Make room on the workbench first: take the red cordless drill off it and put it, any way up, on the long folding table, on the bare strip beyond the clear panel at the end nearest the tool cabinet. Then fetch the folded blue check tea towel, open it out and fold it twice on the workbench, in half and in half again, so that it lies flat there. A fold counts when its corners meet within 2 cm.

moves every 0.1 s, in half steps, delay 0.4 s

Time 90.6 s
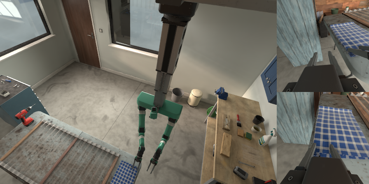C544 R510952387470566432409500540048e529904490 L549940377455553428415500553036e606917474

hold
R501504502
R501506502502500499490
R501506502502500499490
R501504502502500499490
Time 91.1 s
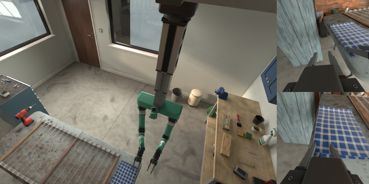C544 R510952387470567432408500540048e529904490 L549940377455553428415500553036e606917474

R501504502500502500504
hold
hold
hold
hold
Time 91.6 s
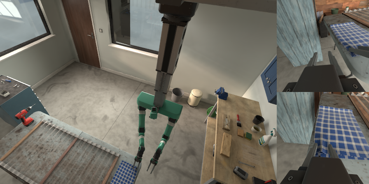C544 R510952387470567432408500540038e529904490 L549940377455553428415500553036e606917474

R501504502502500499490
R501504502502500499490
R501504502502500499496
R499506502502500499503
R499504502502500499495
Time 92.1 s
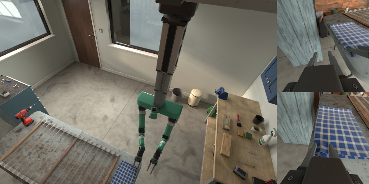C544 R510952387470566432409500541042e529904490 L549940377455553428415500553036e606917474

R501504502500500500490
R501504502500500500490
hold
R499504502502500501504
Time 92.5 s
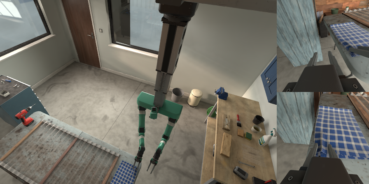C544 R510952387470567432409500541035e529904490 L549940377455553428415500553036e606917474

hold
R501504502502500499490
R501504502502500499490
R499504502502500499490
